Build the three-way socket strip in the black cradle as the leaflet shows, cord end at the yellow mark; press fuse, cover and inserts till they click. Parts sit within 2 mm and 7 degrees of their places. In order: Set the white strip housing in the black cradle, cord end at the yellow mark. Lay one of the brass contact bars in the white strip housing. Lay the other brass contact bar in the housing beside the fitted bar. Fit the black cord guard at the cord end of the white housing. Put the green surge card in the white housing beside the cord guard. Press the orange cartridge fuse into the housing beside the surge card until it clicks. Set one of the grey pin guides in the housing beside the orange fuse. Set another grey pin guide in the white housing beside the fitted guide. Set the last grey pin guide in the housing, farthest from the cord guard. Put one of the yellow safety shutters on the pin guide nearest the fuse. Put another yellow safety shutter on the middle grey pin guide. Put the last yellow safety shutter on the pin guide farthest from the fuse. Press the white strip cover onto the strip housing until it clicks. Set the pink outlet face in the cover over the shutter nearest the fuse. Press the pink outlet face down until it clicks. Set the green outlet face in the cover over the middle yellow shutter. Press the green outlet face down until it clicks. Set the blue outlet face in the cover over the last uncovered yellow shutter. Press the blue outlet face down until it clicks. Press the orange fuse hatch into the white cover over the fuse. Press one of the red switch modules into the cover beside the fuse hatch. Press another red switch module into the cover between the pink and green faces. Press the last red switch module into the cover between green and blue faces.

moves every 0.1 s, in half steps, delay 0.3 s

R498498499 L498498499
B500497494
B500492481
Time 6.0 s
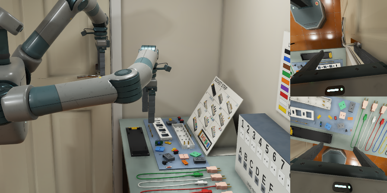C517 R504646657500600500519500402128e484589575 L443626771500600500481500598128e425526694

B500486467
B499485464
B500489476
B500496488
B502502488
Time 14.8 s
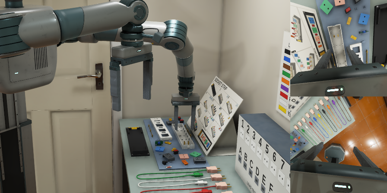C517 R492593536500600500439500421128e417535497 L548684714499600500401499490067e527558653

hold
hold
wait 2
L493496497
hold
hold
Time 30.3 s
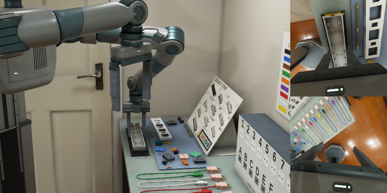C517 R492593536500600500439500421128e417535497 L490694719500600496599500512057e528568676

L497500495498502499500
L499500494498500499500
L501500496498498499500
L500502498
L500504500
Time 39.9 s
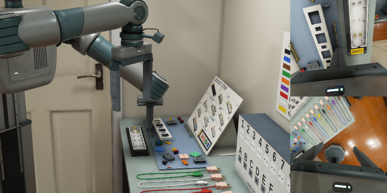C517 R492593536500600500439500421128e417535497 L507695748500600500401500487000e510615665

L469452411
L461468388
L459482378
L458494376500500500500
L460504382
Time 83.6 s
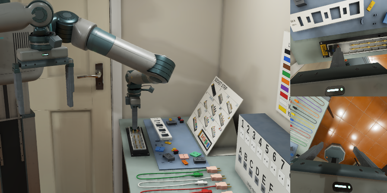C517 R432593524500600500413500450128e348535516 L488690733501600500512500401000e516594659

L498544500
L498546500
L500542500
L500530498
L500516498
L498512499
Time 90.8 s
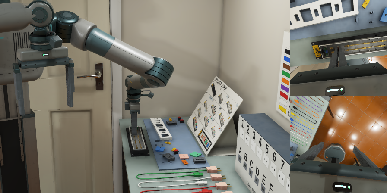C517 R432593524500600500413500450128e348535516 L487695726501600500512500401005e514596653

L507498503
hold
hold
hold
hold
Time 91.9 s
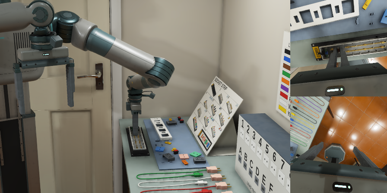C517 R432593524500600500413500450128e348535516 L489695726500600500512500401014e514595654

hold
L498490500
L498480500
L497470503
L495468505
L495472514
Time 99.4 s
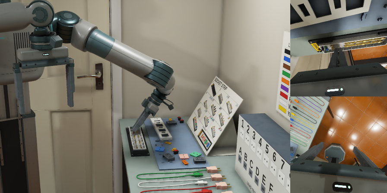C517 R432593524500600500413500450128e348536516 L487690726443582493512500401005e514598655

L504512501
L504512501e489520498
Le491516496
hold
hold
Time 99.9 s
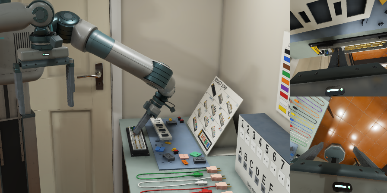C517 R432593524500600500413500450128e348536516 L488693726443582493512500401006e513600657

hold
L498498500500500500508
L494496501
L485496499
L479496499
L479498499
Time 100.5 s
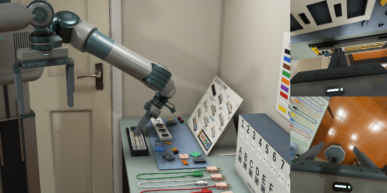C517 R432593524500600500413500450128e348536516 L489694726443582493512500401013e512602656

hold
hold
L498498500
hold
hold
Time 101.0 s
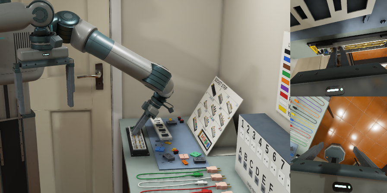C517 R432593524500600500413500450128e348536516 L486693726443582493512500401013e512602655

hold
L500498502
hold
hold
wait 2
L498498500500500498487
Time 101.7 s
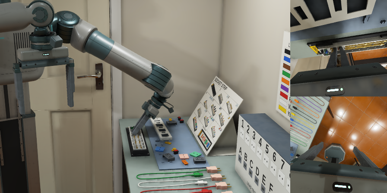C517 R432593524500600500413500450128e348535516 L486694726443582493512500401013e512602656

hold
hold
hold
hold
hold
L496492501
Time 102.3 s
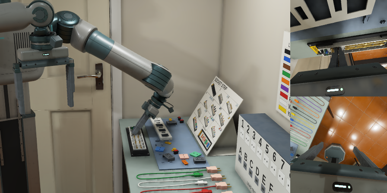C517 R432593524500600500413500450128e348536516 L486694726443582493512500401005e512602656

L498482500
L499472502
L501466506
L500470516
L498480527
L494490534
L493500532
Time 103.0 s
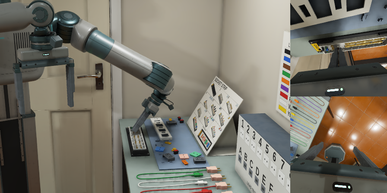C517 R432593524500600500413500450128e348536516 L487690727444582493512500401005e512600655

L495506524
hold
hold
hold
hold
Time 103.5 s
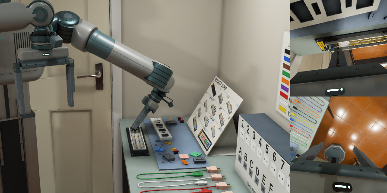C517 R432593524500600500413500450128e348536516 L486689732443582493512500401005e513601660

hold
L496502501
L496504501
L496508501
L498508500
L498508500
L498508500
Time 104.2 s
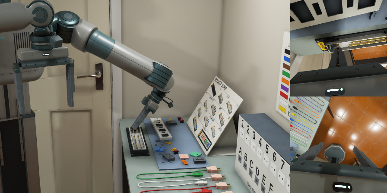C517 R432593524500600500413500450128e348536516 L486689733443582493512500401005e513601660

hold
hold
hold
L498512500
L498516500
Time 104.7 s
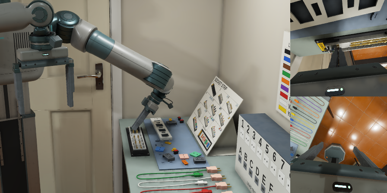C517 R432593524500600500413500450128e348535516 L486690732443582493512500401005e513602661

L498520500
L498522500e489520496
L498524500e484528493
L498524500e481532490
Le484528492
L498522500
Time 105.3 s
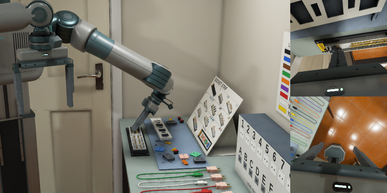C517 R432593524500600500413500450128e348535516 L486691732443582493512500401005e512603661

L498512500
L498502500
L498500500
hold
hold
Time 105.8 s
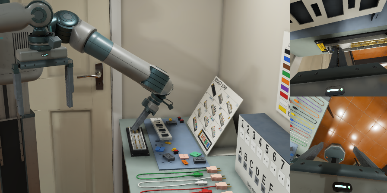C517 R431593524500600500413500450128e348536516 L486691732442581493512500401005e510606661

hold
L498500500501500498510
L498500500502500500507
L498498500
L498484500500500500500
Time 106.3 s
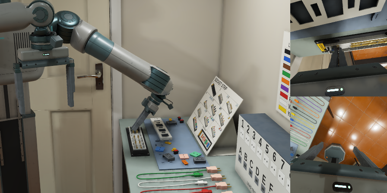C517 R432593524500600500413500450128e348535516 L486691732443582493512500401005e511606660

L501468504500500498500
L518458516501498494500
L540458532501498487500
L570470551503496477500
L594482568504496466500
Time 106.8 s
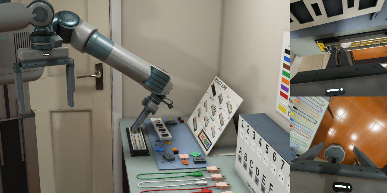C517 R432593524500600500413500450128e348535516 L486690733443582493512500401011e511605659

L609492579506494457500e528456565
L616498584507492451500
L618500583506492449500
L618502581508492449500
L613502580509494453500
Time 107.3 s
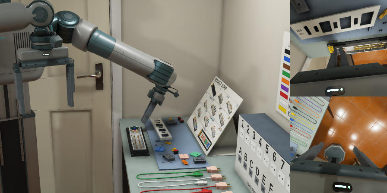C517 R432593524500600500413500450128e348535516 L500684743458590494514500401012e515598667

L606502574509494459500
L589502565507496468500
L572502553505496476500
L545500533
L522500515
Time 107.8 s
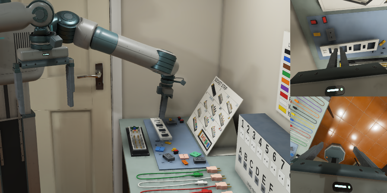C517 R432593524500600500413500450128e347536516 L524685759490599498520500402012e518591682

L505498505
hold
hold
hold
hold
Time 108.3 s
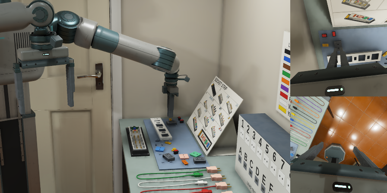C517 R432593524500600500413500450128e347536516 L534685766500600500521500402012e518590688

hold
L496498501
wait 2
L502508501500502500515
L509516502
L511526502
L509528502500502498500
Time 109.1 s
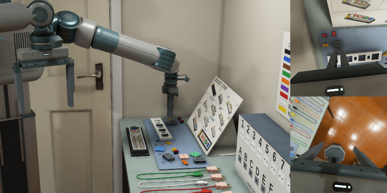C517 R432593524500600500413500450128e347536516 L534685766500600500521500402012e518590688

L504528501
L500524500
L500518500
L498512500e491520498
hold
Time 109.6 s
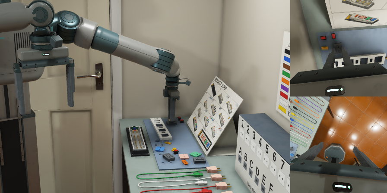C517 R432593524500600500413500450128e347536516 L536691766500600500520500402027e517592690

hold
hold
hold
L498500500500500500487
hold
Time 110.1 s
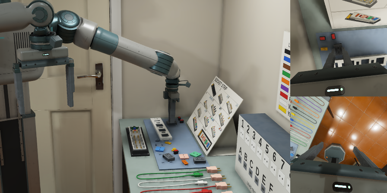C517 R432593524500600500413500450128e347535516 L536693766500600500520500402027e516595690

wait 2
L495488497
L492464494
L477446479
L454440453500502500500
L429452426
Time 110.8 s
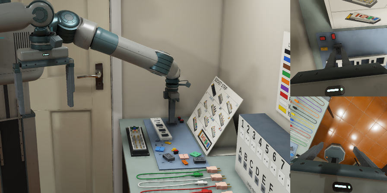C517 R432593524500600500413500450128e348536516 L536693766500600500520500402019e516595690

L415466409500504500500
L407480403500504502500
L405492403499506502500
L403498402499506502500
L403498404499506502500
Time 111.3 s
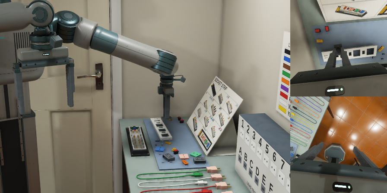C517 R432593524500600500413500450128e347535516 L527683756501600500519500402019e519591676

L405498401e479506402
L405498401498504500500e476508405
L407502403498504500500
L413504412498504500500
L427510427500504502500
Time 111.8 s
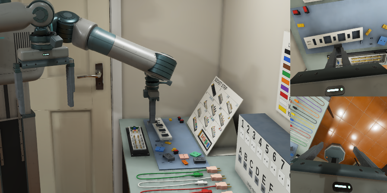C517 R432593524500600500413500450128e348535516 L508682736501600501515500401019e516591656

L442516444
L461518464
hold
L490506494498500500500
hold
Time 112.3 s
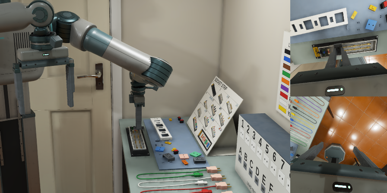C517 R432593524500600500413500450128e348535516 L492684719500600500512500401019e511593640

hold
hold
L500500500
L500504502
L500506502
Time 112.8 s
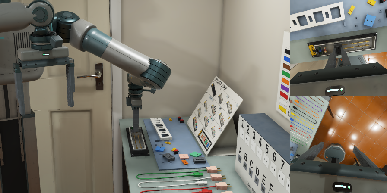C517 R432593524500600500413500450128e348535516 L489686716500600500512500401019e510594639

L500508502
L498508500
L498508500
hold
hold
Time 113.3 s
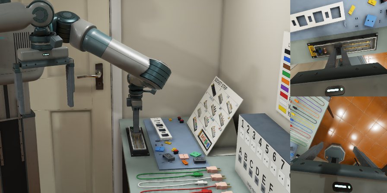C517 R432593524500600500413500450128e348535516 L490687716500600500512500401019e510594639

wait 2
L498502500
L498504500
L498508500
L498508500
hold
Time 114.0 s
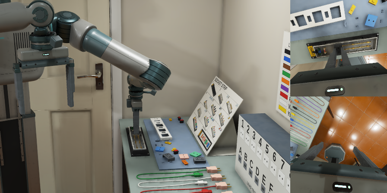C517 R432593524500600500413500450128e348535516 L490688716500600500512500401019e510595639

hold
hold
hold
L496502501
L496508501
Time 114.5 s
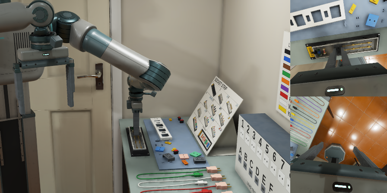C517 R432593524500600500413500450128e348535516 L490690716500600500512500401019e510596639

L498510500
L498510500e492510494
hold
hold
hold
L498500500500500500510
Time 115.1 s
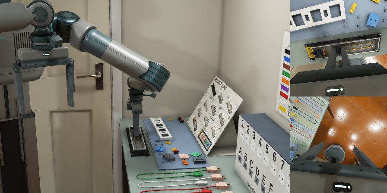C517 R432593524500600500413500450128e348535516 L490691716500600500512500401019e509597639

L498500500500500500508
hold
hold
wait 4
L498498500
L498486500
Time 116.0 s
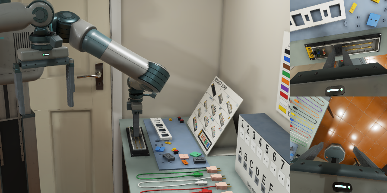C517 R432593524500600500413500450128e348535516 L490691716500600500512500401027e509598639

L500470498
L512460481500508500500
L527462457500520500500
L544472426500538500500
L558482408500554498500e451476390
L566490396500568498500e437484383
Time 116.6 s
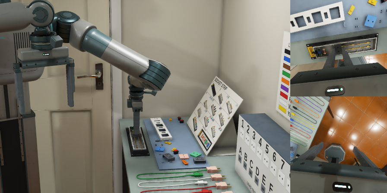C517 R432593524500600500413500450128e348535516 L491687715500600500510500401027e509595638

L571494393500576498500e429492389
L571498391500582500500
L573498390500584500500
L573498390500584500500
L571498391500582498500
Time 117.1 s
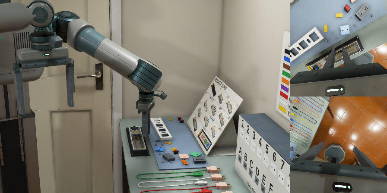C517 R432593524500600500413500450128e348535516 L504684696500600500468500405027e500591618

L568498396500574498500
L561500403500564498500
L554500417500548498500
L544502432498534499500
L527502457498518499500
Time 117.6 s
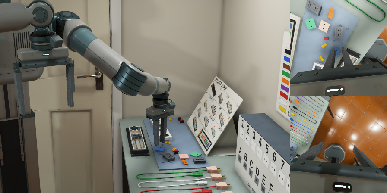C517 R432593524500600500413500450128e348535516 L518685676500600500425500434027e487589602

L511500479
L501498496500502500500
hold
L498498500
hold
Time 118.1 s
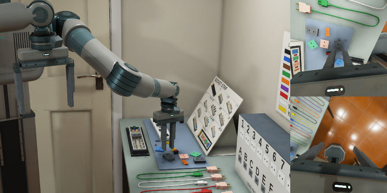C517 R432593524500600500413500450128e348535516 L526685662500600500411500454027e482588597

L500502498
L501512494
L502520491
L502526491
L501528496
L500526498
L498522500
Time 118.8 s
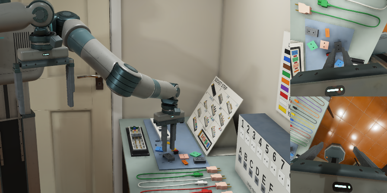C517 R432593524500600500413500450128e348535516 L527687662500600500411500454027e481589597

L500514500
L498508500
hold
hold
L498500500500500500487
